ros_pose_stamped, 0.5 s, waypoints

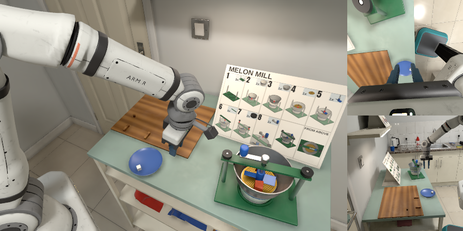R 469 -100 195, -6 19 -98, -95 -33 0, 30. Base. Camera 224 -432 693, 45 60 -66, 75 -66 -8
pose: {position: {x: 0.4689, y: -0.1000, z: 0.1945}, orientation: {x: -0.810, y: 0.578, z: 0.082, w: 0.059}}
gripper: {position: 0.0303}
base: {forward: 0.0000, left: 0.0000, turn_left: 0.000}

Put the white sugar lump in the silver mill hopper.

pose: {position: {x: 0.4260, y: 0.0042, z: 0.1380}, orientation: {x: -0.952, y: 0.284, z: 0.108, w: 0.032}}
base: {forward: -0.0002, left: 0.0000, turn_left: 0.000}
